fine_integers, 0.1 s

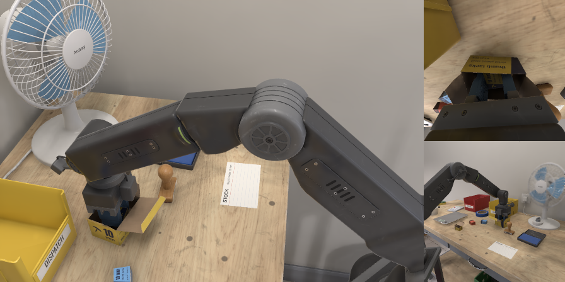R 446 298 33, 0 0 -100, 72 -70 0, 28. Camera -88 435 664, 62 -42 -66, -57 -82 -1
44640,29790,3278,-28918,-12255,-31,2832

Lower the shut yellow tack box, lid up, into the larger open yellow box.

44557,29848,2378,-28894,-12314,-23,2598
